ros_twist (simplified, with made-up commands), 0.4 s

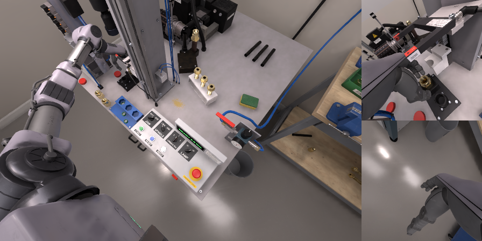R 8 -414 589, -67 -19 -72, 73 -5 -68, 96, tips 15 -12 123, 26 106 124, 5 106 125, -16 106 122, -40 102 103. L 460 655 980, -7 -12 -99, -97 26 4, 43, tips 16 -17 125, 23 -76 126, 5 -76 125, -11 -41 64, -27 -37 58. Base. Head 40 68. Camera 204 36 1635, 29 24 -93, 64 -77 0

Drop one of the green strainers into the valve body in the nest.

right_twist: {linear: {x: 0.000, y: 0.000, z: 0.000}, angular: {x: 0.00, y: 0.00, z: 0.00}}
right_gripper: {position: 0.096}
right_thumb: {thumb_x: 0.000, thumb_y: 0.000, thumb_z: 0.000}
right_index: {index_x: 0.000, index_y: 0.000, index_z: 0.000}
right_middle: {middle_x: 0.000, middle_y: 0.000, middle_z: 0.000}
right_ring: {ring_x: 0.000, ring_y: 0.000, ring_z: 0.000}
right_little: {little_x: 0.000, little_y: 0.000, little_z: 0.000}
left_twist: {linear: {x: -0.188, y: -0.041, z: -0.056}, angular: {x: -0.05, y: 0.61, z: 0.15}}
left_gripper: {position: 0.042}
left_thumb: {thumb_x: 0.000, thumb_y: -0.004, thumb_z: 0.000}
left_index: {index_x: 0.000, index_y: 0.000, index_z: 0.000}
left_middle: {middle_x: 0.000, middle_y: 0.000, middle_z: 0.000}
left_ring: {ring_x: 0.000, ring_y: 0.003, ring_z: 0.004}
left_little: {little_x: 0.001, little_y: 0.000, little_z: 0.003}
cmd_vel: {linear: {x: 0.000, y: 0.000}, angular: {z: 0.000}}
head: {pan: 0.00, tilt: 0.00}
